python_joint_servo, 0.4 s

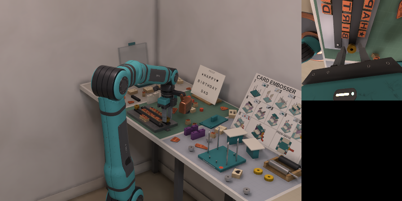R joints -8 -13 125 0 69 98, 494 58 847, 0 0 -100, 100 -1 0, 37. Camera -1311 -1061 1904, 75 51 -41, 56 -83 0
arm.servo_j([-0.133, -0.230, 2.174, -0.002, 1.198, 1.715])
arm.gripper.move(0.037)

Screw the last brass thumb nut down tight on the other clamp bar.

arm.servo_j([-0.170, -0.247, 2.066, -0.002, 1.323, 1.752])
arm.gripper.move(0.060)
